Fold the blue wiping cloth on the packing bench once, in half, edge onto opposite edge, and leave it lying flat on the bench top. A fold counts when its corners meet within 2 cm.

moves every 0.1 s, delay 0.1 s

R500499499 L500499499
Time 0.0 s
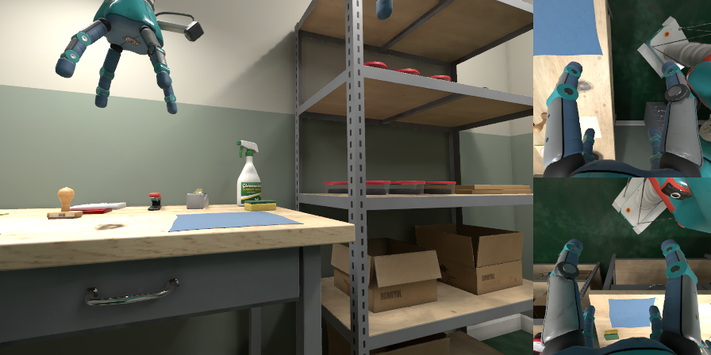C497 R529450293501600500412501548126t500427623i572500623m500572623r428500623e571416238 L455464330499600500588501453126t500573623i573500623m500427623r427500623e395433299

Li502500499r498500499
Li508500496r492500496
Li514500492r486500492
Li519500488r481500488
Li515500491r485500491
Li511500492r489500492
hold
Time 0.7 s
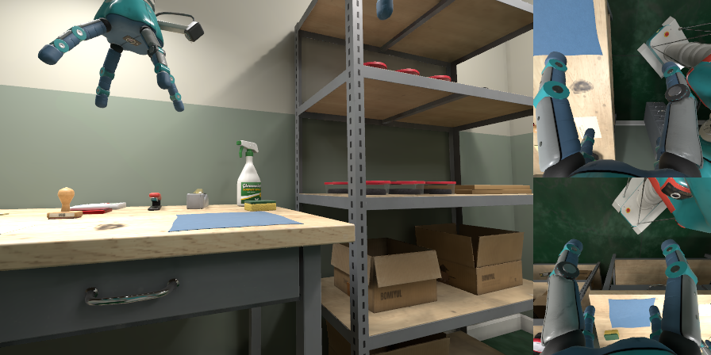C497 R529450293501600500412501548126t500427623i572500623m500572623r428500623e571416238 L455464330499600500588501453126t500573623i590500613m500427623r410500613e395433299

Li503500497r497500497
hold
Ri502500499r498500499
Ri509500496r491500496
Ri512500494r488500494
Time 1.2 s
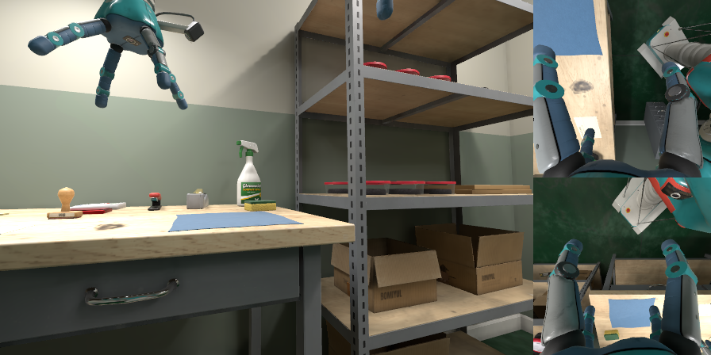C497 R529450293501600500412501548126t500427623i573500623m500572623r427500623e571416238 L455464330499600500588501453126t500573623i596500608m500427623r404500608e395433299

Ri520500488r480500488
hold
Ri512500491r488500491
hold
hold
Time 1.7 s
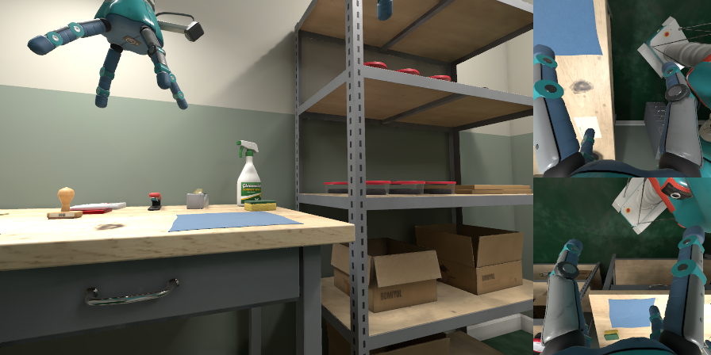C497 R529450293501600500412501548126t500427623i593500611m500572623r407500611e571416238 L455464330499600500588501453126t500573623i596500608m500427623r404500608e395433299

R499498500t500501500m500499500 L500498500t500499500m500501500
R499499505t500509500m500491500 L501499503t500491500m500509500
R499500512501499500500t500512500m500488500 L503500508500499500500t500488500m500512500
R499504523503497500500t500511500m500489500 L507503516500497500500t500489500m500511500e509500509
R499509533505495499500t500508499m500490499 L511506523501495500500t500492500m500511500
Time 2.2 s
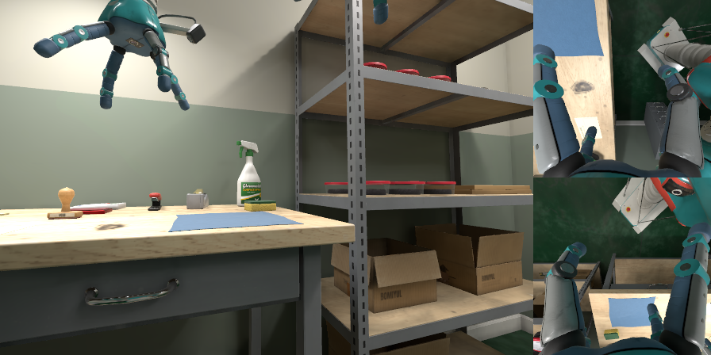C497 R529450297501600501412500547112t500437624i596500609m500563624r404500609e569419241 L456464332499600500589501454113t500563624i596500608m500437624r404500608e397433301

R498515541509493499500t500506500m500490500 L514510528501492500500t500494500m500511500
R498520544512491499500t500505500m500489500 L515513531501489500500t500495500m500511500
R499523543514489499500t500506500m500488500e496514513 L515515530502487500500t500495500m500511500
R498525541514488499500t500507500m500489500e500513511 L514517529502486499500t500494500m500511500
R498525538514487499500t500508500m500489500e505513510 L513518527502486499500t500493500m500511500
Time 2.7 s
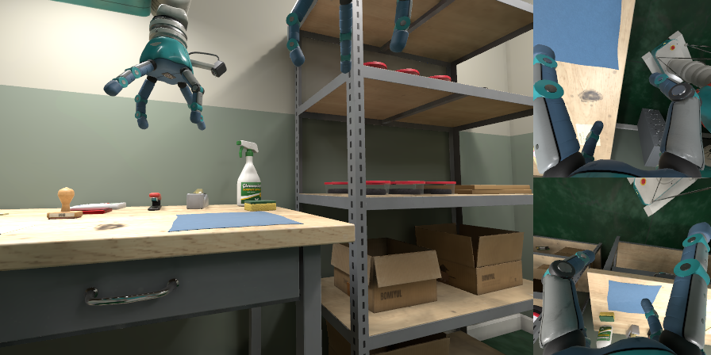C497 R528459317501599517406495533090t500446623i596500609m500549623r404500609e565425248 L463470346499600501595502468090t500554624i596500608m500451623r404500608e405431306

R498525536515488499500t500508500m500488500e508512510 L512518526502487499500t500492500m500512500
R499527534515488499500t500508500m500488500e509513509 L512519525501487500500t500492500m500512500
R498527533514488499500t500507500m500489500 L511519524501486500500t500492500m500511500
R498527532514488499500t500511500m500494500 L511520523502486499500t500491500m500506500
R499528532515488499500t500512500m500496500 L511520522502486499500t500488500m500504500
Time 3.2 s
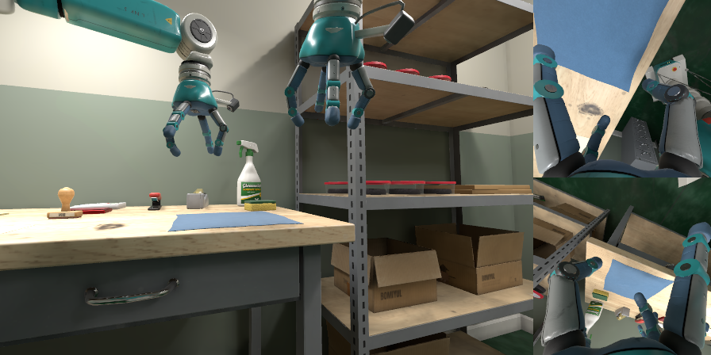C497 R528476339496590544401492507060t500459623i596500609m500532624r404500609e568435255 L470482362499600503600502496060t500542624i596500608m500468624r404500608e417433314

R499529532515488499500t500506500 L511521521502486500500
R499530531514488499500t500506498i499500500m500488496r501500500 L511522521502487500500t500493498i499500501m500512496r501500501e520505511
R498530530513488499500t500504500i500500499m500499500r500500499 L509523520501487499500t500496500i501500500m500501500r499500500e519506510
R498530528513489499500t500506499m500493498r500500499 L508523518501488499500t500497500m500499500
R498528525511491500500t500511497i499500501m500489496r501500501e500525510 L507522515501490500500
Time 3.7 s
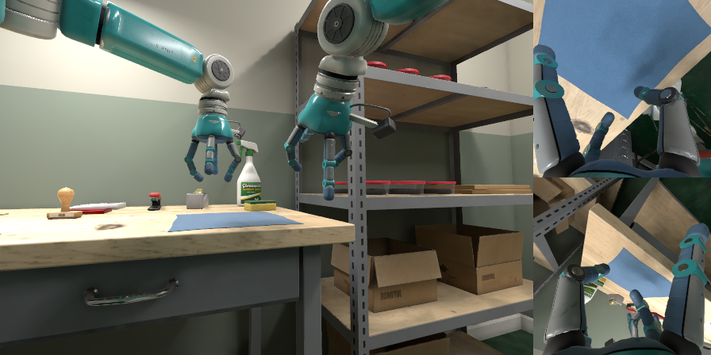C497 R527491355487578561401496484041t500470622i594500611m500524622r406500611e572445261 L475493373498600505598501519041t500530623i596500608m500476622r404500608e426436318

R498524521509493500500t500500501i503500497m500504501r497500497 L506519512502492500500
R498520516507495500500t500497501 L503516507501494500500i499500501r501500501
R498515511504497500500t500495502i503500497r497500497e501524507 L501513503501497500500
R499510507502499500500i503500497r497500497 L501509501
R499506504 L501505500
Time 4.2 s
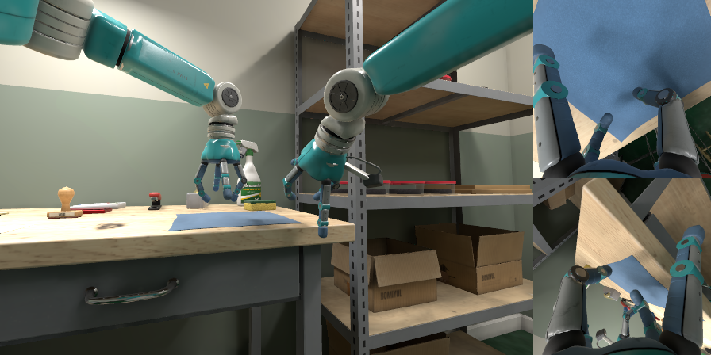C497 R526503366479569570404500472042t500472623i593500612m500527623r408500612e571458266 L478504378497600506595500532044t500529623i597500608m500472623r403500608e431440322

R499502501i505500495r494500495 L500501499
L499499499500499499500
Rr497500497
Ri503500497r498500498 L500498499500500500500
Ri503500497 L500498499
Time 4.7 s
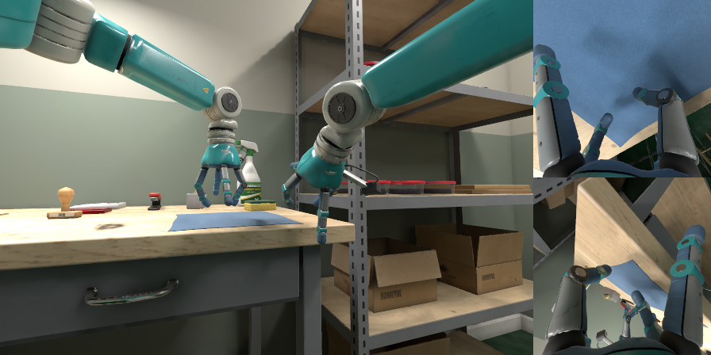C497 R526506367479568570404500472044t500471623i593500611m500528623r404500609e571461266 L478506379498600507594500533044t500529623i596500609m500472623r404500609e431441323

Rr497500497
R499497499
R499496498 L499497498
hold
hold
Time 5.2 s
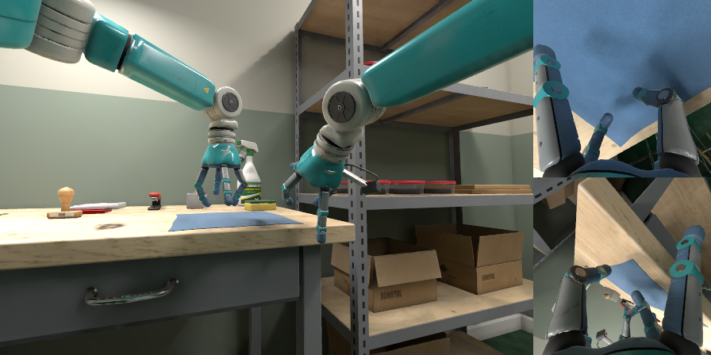C497 R526505367479568570404500472044t500471623i593500612m500528623r406500610e571460266 L478505378498600507595500532044t500529623i596500609m500472623r404500609e431440323

L500498500
hold
L500501499
L500506500
L500510501500499500500
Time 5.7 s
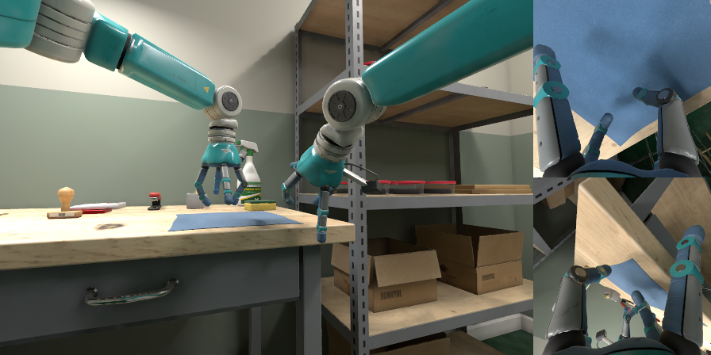C497 R526505367479568570404500472044t500471623i593500612m500528623r406500610e571460266 L478506379498600507595500532044t500529623i596500609m500472623r404500609e431440323

L501511501
L500511500
L500511500
L500509500
L500506499500499500500
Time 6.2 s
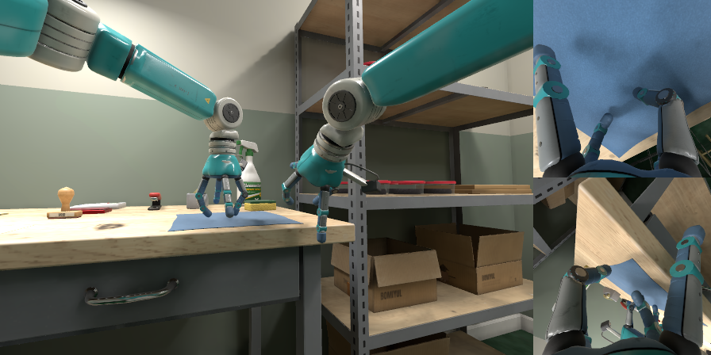C497 R526505367479568570404500472044t500471623i593500612m500528623r406500610e571460266 L479513379498600507594500533044t500529623i596500609m500472623r404500609e432443325

L500502499
L499500499
L499501500
hold
Lm500499501
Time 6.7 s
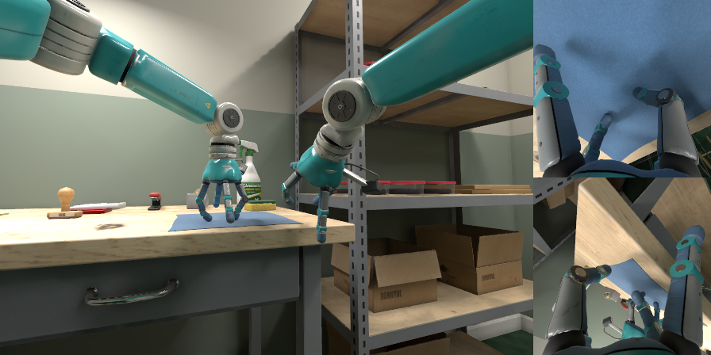C497 R526505367479568570404500472044t500471623i593500612m500528623r406500610e571460266 L479514379497600507594500534043t500529623i596500609m500472623r404500609e432444325

hold
hold
L501500500
L504500499500501500500
L508500499m500499501
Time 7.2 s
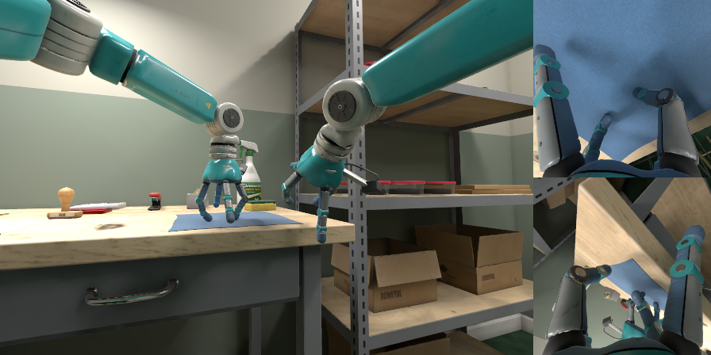C497 R526505367479568570404500472044t500471623i593500612m500528623r406500610e571460266 L479514380497600507594500534044t500528623i596500609m500472623r404500609e432444325

L512501499500501499500
L516501499500502499500
L518501499
L518501499500502500500
L516501498
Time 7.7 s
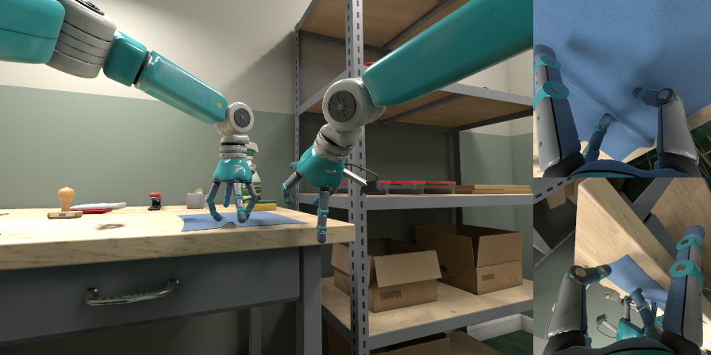C497 R526505367479568570404500472044t500471623i593500612m500528623r406500610e571460266 L485514380498600507595500532045t500528623i596500609m500470623r404500609e438445326

L513501498500501499500
L510501499500501499500
L507501499m500501501
L504501499
hold
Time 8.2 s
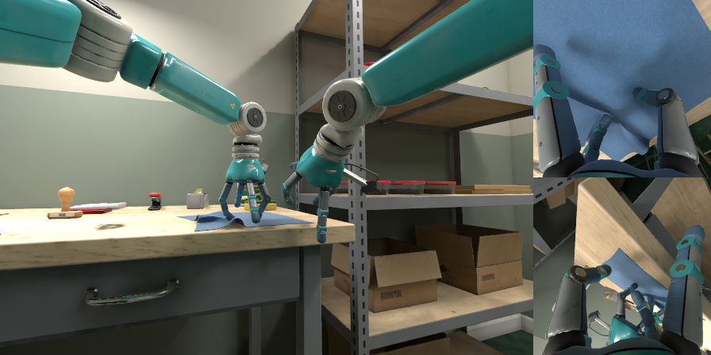C497 R526505367479568570404500472044t500471623i593500612m500528623r406500610e571460266 L492514379497600507595501530045t500528623i596500609m500470623r404500609e443446326

hold
R499499500501499500500
R494503505502497501500 Lm500502500
R488507510504495502500e495522504
R487508510505494503500
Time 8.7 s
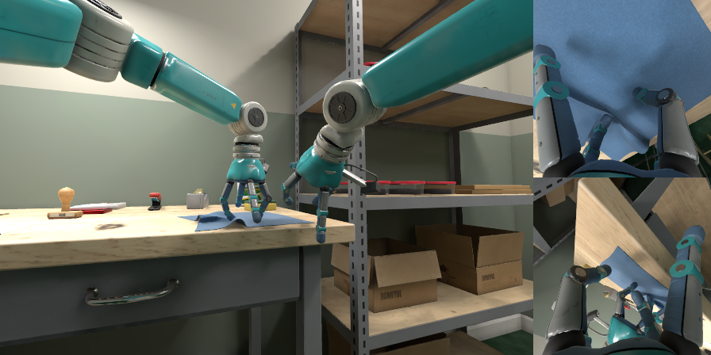C497 R524506369477567571405499469044t500471623i593500612m500528623r406500610e570464268 L492514379497600507595500530044t500528623i596500609m500471623r404500609e443446326

R490506508506493503500
R493505505506493504500
R496505503506494504500
R499502501504496502500
R500498500
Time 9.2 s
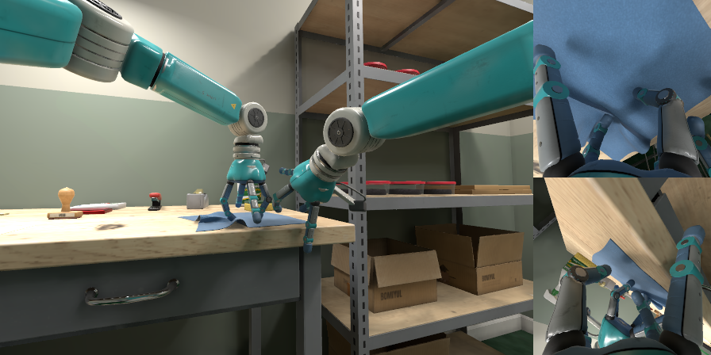C497 R520510372465558573409498459044t500471623i593500612m500528623r406500610e571472268 L492514379498600507595500530044t500528623i596500609m500472623r404500609e443446326

R499498499
hold
R500500500
R500500500
hold
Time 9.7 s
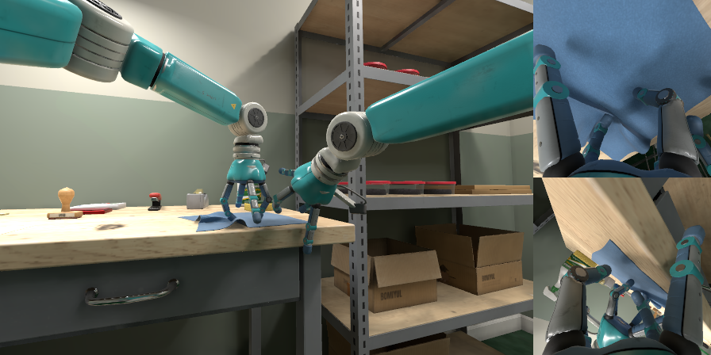C497 R520510372464557574410498457044t500471623i593500612m500528623r406500610e572472268 L492514379498600507595500530043t500528623i596500609m500472623r404500609e443446326

Lm500499500
Lm500499500
hold
hold
R500502498 Lm500500501
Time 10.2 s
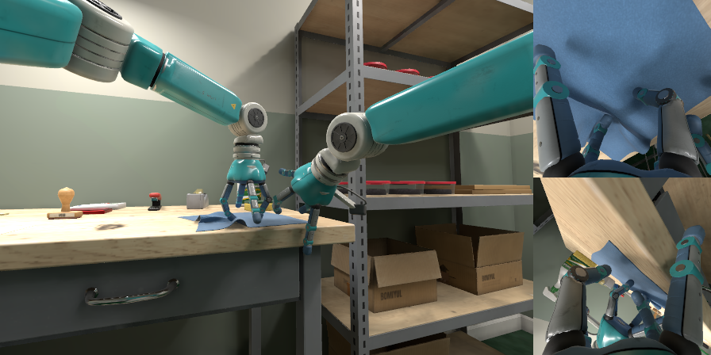C497 R520510372464557573410498457044t500471623i593500612m500528623r406500610e571472268 L492514379498600507595500530044t500528623i596500609m500471623r404500609e443446326

R501506497
R501509497
R500508498
R499505499
R499502500
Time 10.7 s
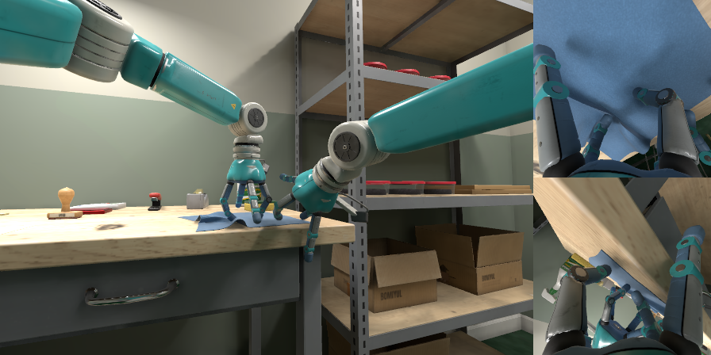C497 R520514371464557574410498457044t500471623i593500612m500528623r406500610e573474268 L492514379498600507595500530044t500528623i596500609m500472623r404500609e443446326

R499500500
R499499500
hold
hold
R500499500
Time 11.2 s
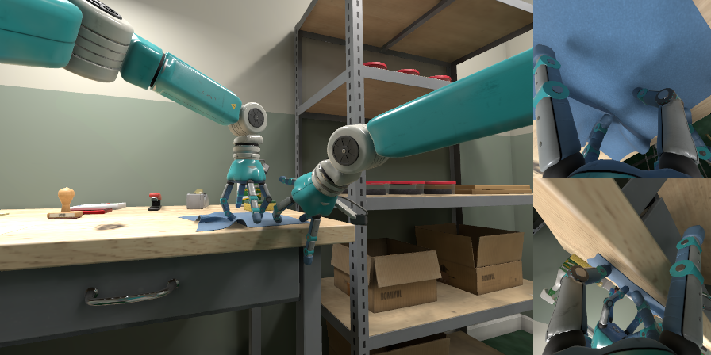C497 R520515371464557573410498457044t500471623i593500612m500528623r406500610e572474269 L492514379498600507595500530044t500528623i596500609m500472623r404500609e443446326

Lm500499501
R499499500
R499499501
R499500501
hold
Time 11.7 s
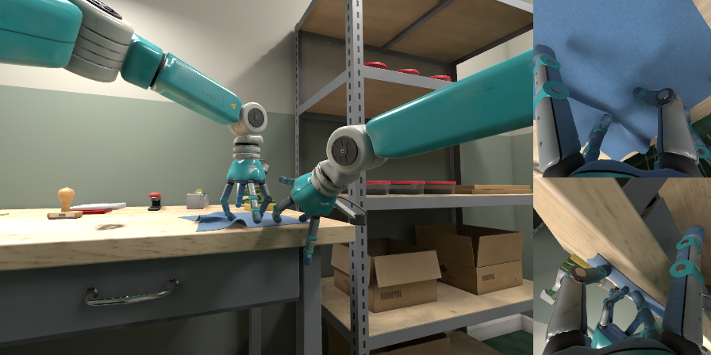C497 R520515372464557573410498457044t500471623i593500612m500528623r406500610e571475269 L492514379498600507595500530044t500528623i596500609m500471623r404500609e443446326

hold
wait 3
R499499500
hold
R499500500
hold
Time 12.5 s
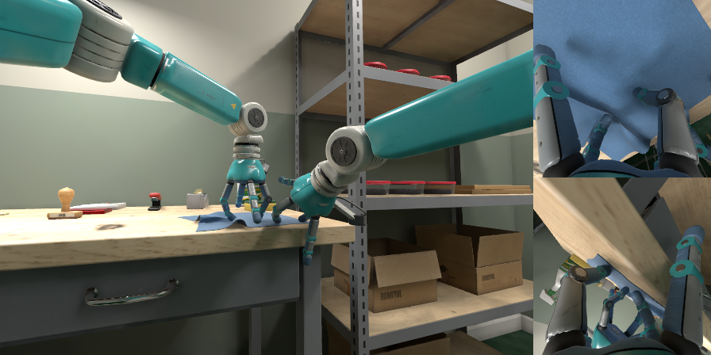C497 R519515372464557574410498457043t500472623i593500612m500528623r406500610e571475269 L492514379498600507595500530044t500528623i596500609m500471623r404500609e443446326

hold
R500499499499501500500
R502499498498502500500t500499500
R505500497497504499500
R507500496495505498500
R508499495494506498500
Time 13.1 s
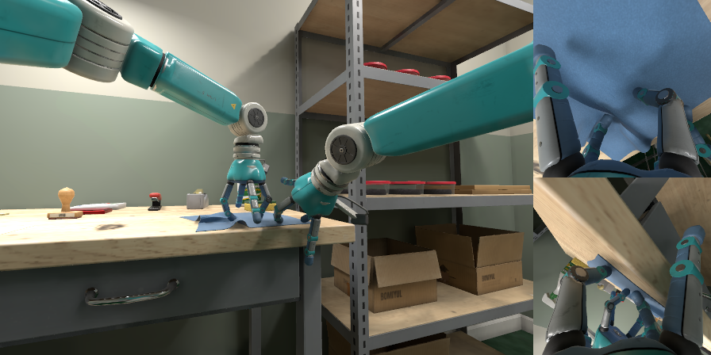C497 R521515371468560573408498461043t500472623i593500612m500528623r406500610e571474269 L492514379498600507595500530044t500528623i596500609m500472623r404500609e443446326

R509499495494506498500 Lm500498501
R509500495495506498500
R507500496495505498500t500498501
R504500497
R501500498498501500500t500497501
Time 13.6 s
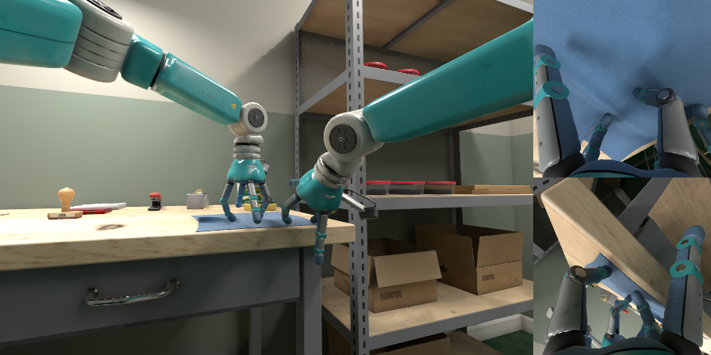C497 R525515369477567570404498470043t500472623i593500612m500528623r406500610e571469268 L492514379498600507595500530044t500528623i596500609m500471623r404500609e443446326

R501500499
Rt500497501
hold
Rt500496501 L499499499
L499495498
L498489494
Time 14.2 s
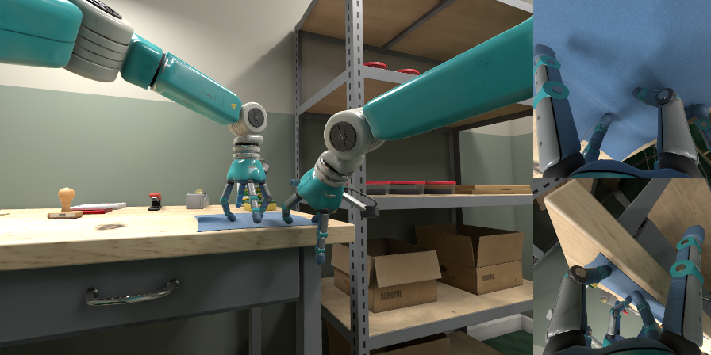C497 R526515369477568570404498471043t500472623i593500612m500528623r406500610e571469268 L492514379498600507596500530044t500528623i596500609m500471623r404500609e443446326

L495483487m500499500
L491482477500500500500m500501499
Rt500496501 L488487468
L486494463
L485502463499499501500
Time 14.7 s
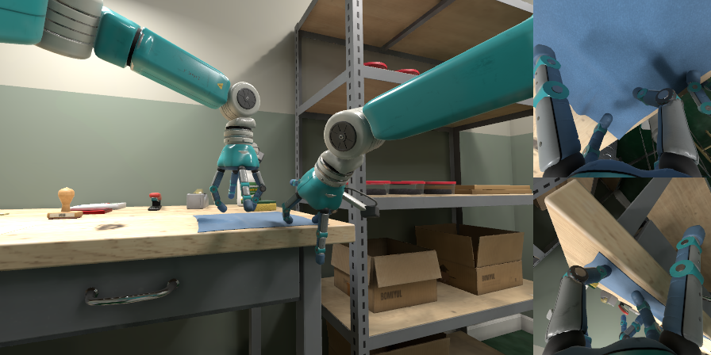C497 R526515369477568570404498471044t500471623i593500612m500528623r406500610e571469268 L487507366498600507596500529044t500528623i596500609m500471623r404500609e431438321

L488507468e482492491
Rt500496501 L493510480
L497508491
hold
L499500499
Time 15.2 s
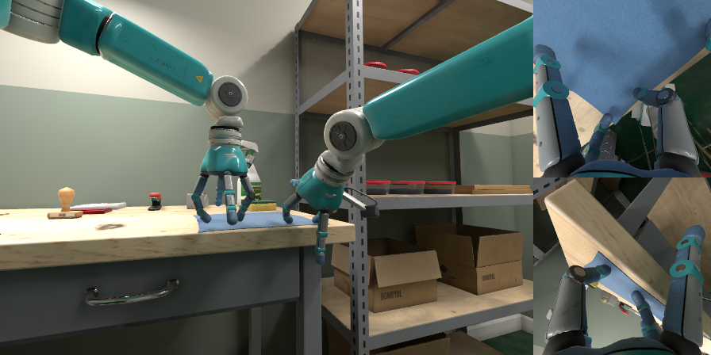C497 R526515369477568570404498471044t500471623i593500612m500528623r406500610e571469268 L484511357497600506595501530044t500528623i596500609m500471623r404500609e426436319

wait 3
Rt500497502
L500499501
Rt500498501
hold
R499501500500500500500
hold
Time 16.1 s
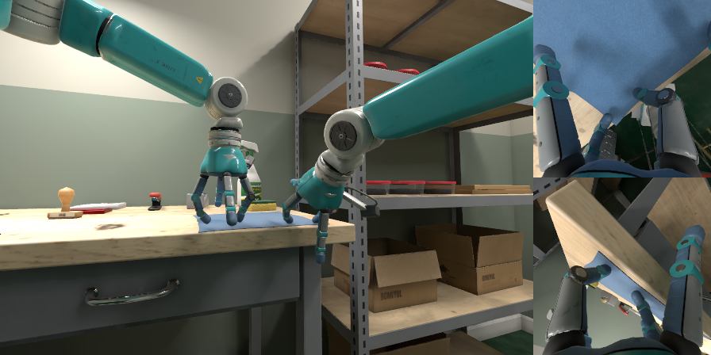C497 R526515369477568570404498471044t500471624i593500612m500528623r406500610e571469268 L484511357497600506595501530044t500528623i596500609m500471623r404500609e426436319

L500500499
R499501500500499499500 L501502499
L502505498500499500500
R499501501500498499500 L502506497500498500500
R499501501500498499500 L501505498
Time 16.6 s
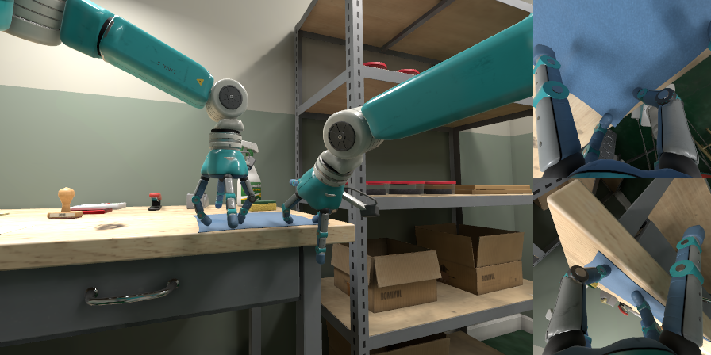C497 R526515369478568570404499471044t500471623i593500612m500528623r406500610e571469268 L484513357497600506595501531044t500528623i596500609m500471623r404500609e427436319

L501504499500499500500
R499501500 L500504499
R499502500 Lt500501500
R499502501
Rt500499500 L499503500m500500501
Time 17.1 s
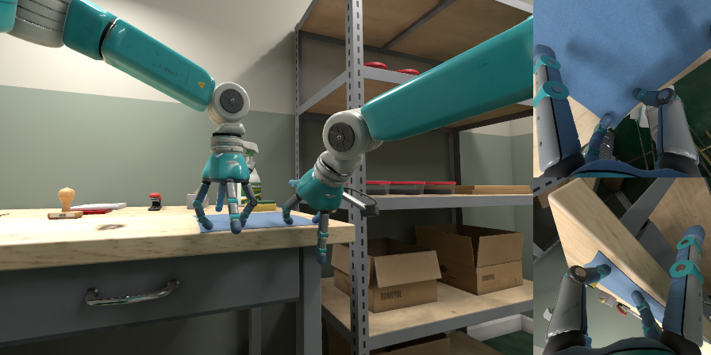C497 R526515369478568570405501469044t500471623i593500612m500528623r406500610e570470268 L485514356497600507595501532043t500528623i596500609m500471622r404500609e427437320

Lt500502501
hold
Lt500502501
hold
Lm500500501
Rt500502500m500496500r498500498 L500503500t500498501m500502501
R498502500500500500500t500504500m500495500 L502503501t500496501m500504501
R498503501500500499500t500505500m500495500 L505503501t500495500
Rm500494500 L506503502t500495500m500505500
